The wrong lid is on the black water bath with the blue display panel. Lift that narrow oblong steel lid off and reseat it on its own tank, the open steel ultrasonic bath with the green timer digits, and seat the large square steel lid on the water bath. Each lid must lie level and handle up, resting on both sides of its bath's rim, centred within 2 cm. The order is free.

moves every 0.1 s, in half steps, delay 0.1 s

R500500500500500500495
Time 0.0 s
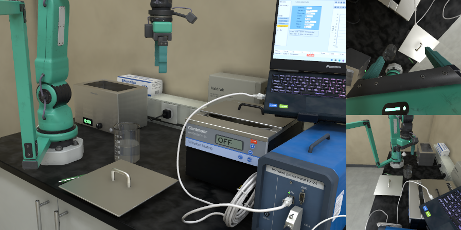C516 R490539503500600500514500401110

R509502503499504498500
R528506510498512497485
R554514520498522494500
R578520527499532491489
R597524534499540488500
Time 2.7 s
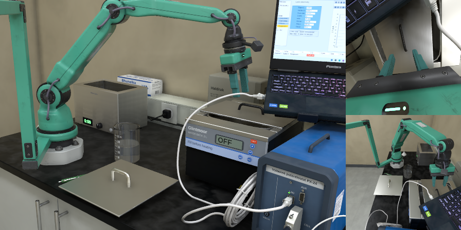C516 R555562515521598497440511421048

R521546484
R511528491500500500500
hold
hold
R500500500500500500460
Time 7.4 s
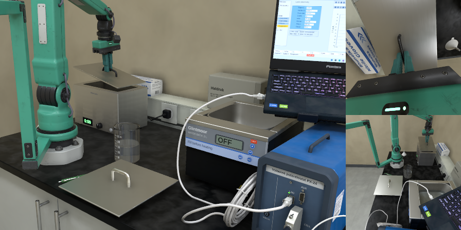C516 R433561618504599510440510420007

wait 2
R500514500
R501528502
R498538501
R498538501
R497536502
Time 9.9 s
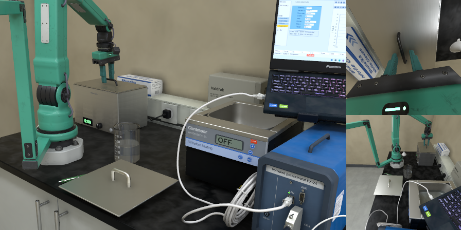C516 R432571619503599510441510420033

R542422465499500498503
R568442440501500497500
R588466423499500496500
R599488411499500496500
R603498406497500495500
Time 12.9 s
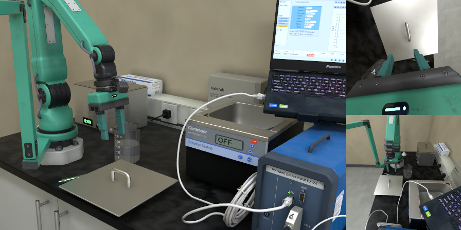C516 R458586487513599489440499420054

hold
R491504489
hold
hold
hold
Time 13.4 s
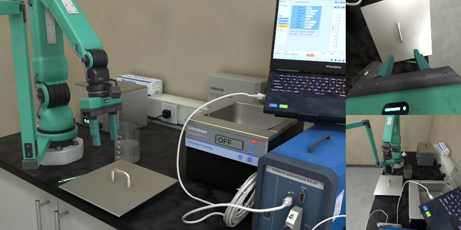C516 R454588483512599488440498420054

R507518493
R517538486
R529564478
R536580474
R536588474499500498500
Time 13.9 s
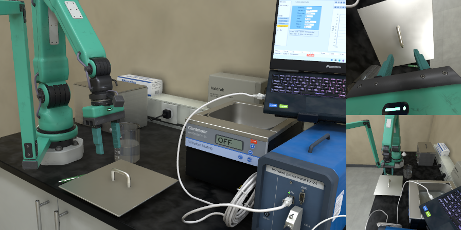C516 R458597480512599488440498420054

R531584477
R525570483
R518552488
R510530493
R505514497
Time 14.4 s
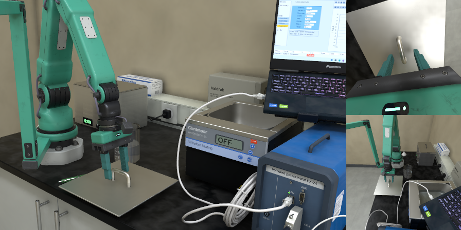C516 R463611477512599488440498420054

hold
R500500500500500500460
R500500500500500500460
R500500500500500500460
hold
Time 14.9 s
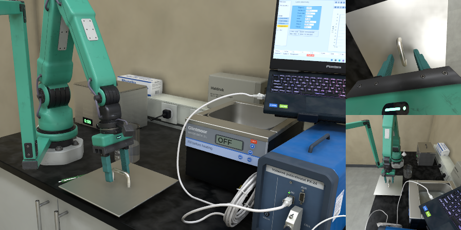C516 R463611476512598488440498420033

R500500500500500500466
hold
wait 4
R484490494
R467478486498500501500
R451456477
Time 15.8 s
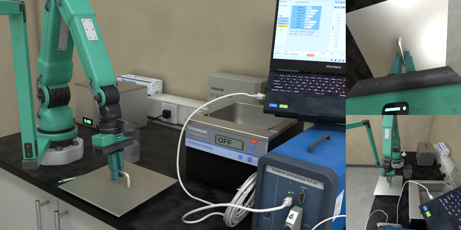C516 R463611476512599488440498420011

R446434473497500502500
R452408479
R464388485
R477372494
R487364499500502500500
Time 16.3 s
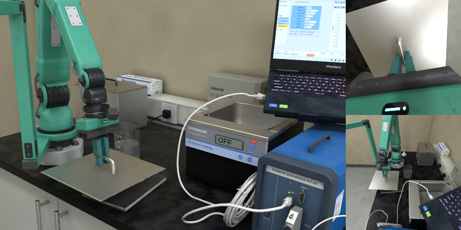C516 R452595472511599487440496420011

R497362509
R507366522
R521376543502500499500
R539390563503500498500
R557412582504500495500
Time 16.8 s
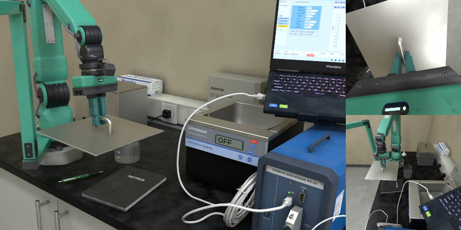C516 R452570475511599487439496420011

R568432596506500494500
R578454607507498496500
R583470611507498496500
R585480614507500496500
R586484616508500497500
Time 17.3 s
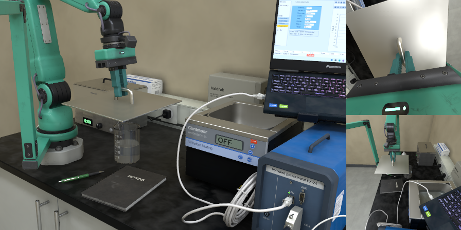C516 R466556494514599491440501420011

R587486617508500497500
R589486616508500497500
R589490614508500497500
R593494611
R594500610506500498500
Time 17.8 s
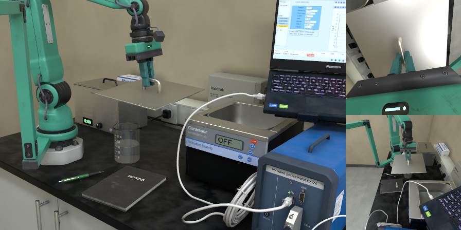C516 R484553517515599497440507421011

R597506606505500497500
R596510602505500497500
R594512596
R582512580503500498500
R564510561
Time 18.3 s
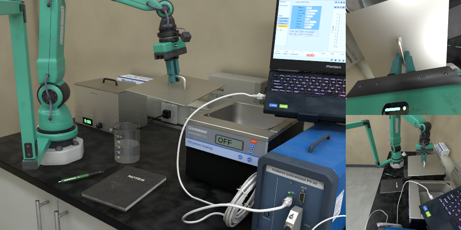C516 R503555538516599501440510421011

R540506538
R520502520501500497500
hold
hold
hold
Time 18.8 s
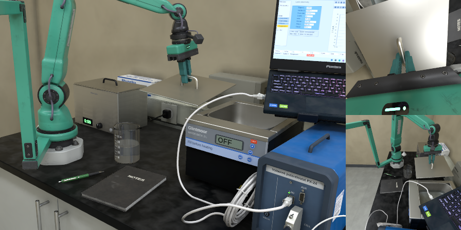C516 R512556546517599502440512421011

R520500487
R541502471
R566504451497500499500
R582506439
R591506430496500498500
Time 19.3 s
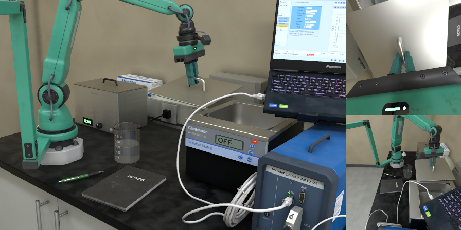C516 R519557541517598501440511421011

R594506428
R596506427498500497500
R597506426498500497500
R597508426
R596508427498500497500
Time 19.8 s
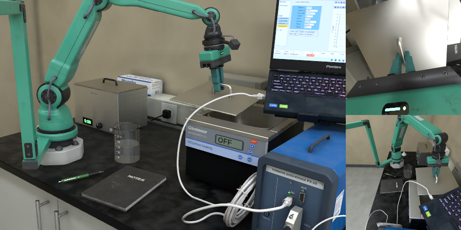C516 R541559524518598499440510421011

R592510429
R587512435499500498500
R565522453499500498500
R542532472
R521536488
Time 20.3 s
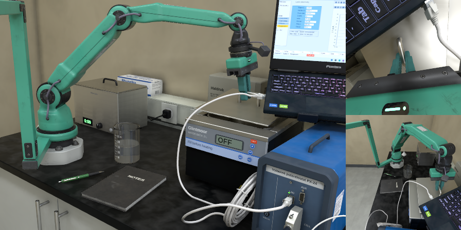C516 R557562513518598497440509421011

R511534498
R503522501
hold
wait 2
R501508502500500500523
hold
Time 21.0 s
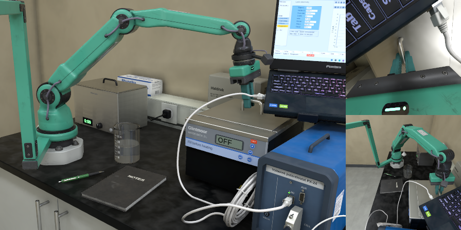C516 R559567512519598497440510421011

hold
R498506501
R498500501
hold
R497488502500500500504
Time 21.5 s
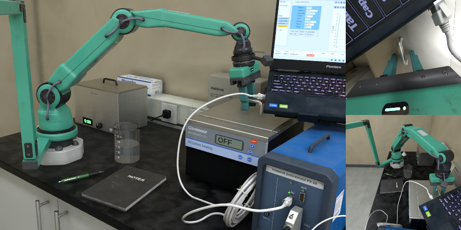C516 R558568512519598497440509421034

R492468506
R478446517500500500507
R459432532
R437430549503500501506
R418438561
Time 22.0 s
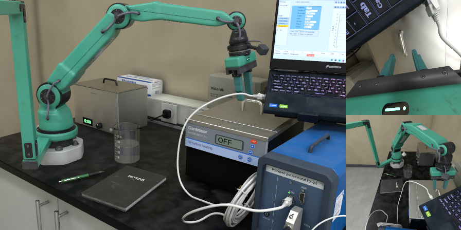C516 R554559515519598498440510420051

R410446567503500501506
R411454568
R422462559503500501503
R438470548
R459480532
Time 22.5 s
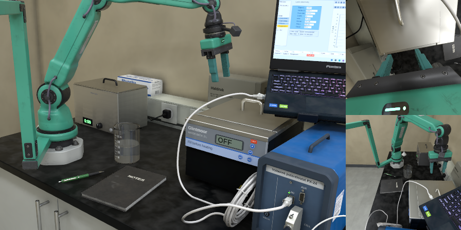C516 R537549529520598499440511421060

R478490517
hold
hold
hold
hold
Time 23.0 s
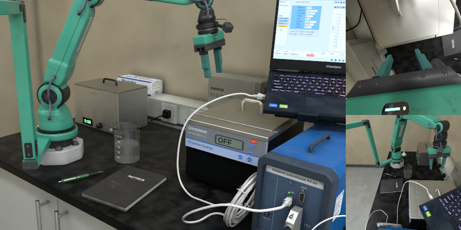C516 R533547532519598500440511421060

hold
hold
hold
hold
hold
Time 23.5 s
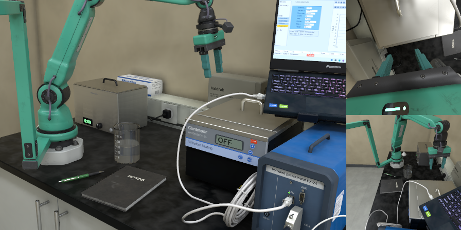C516 R533547532519598500440511421060

hold
hold
hold
hold
hold
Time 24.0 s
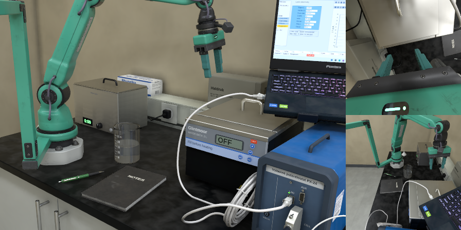C516 R533547532519598500440511421060

done
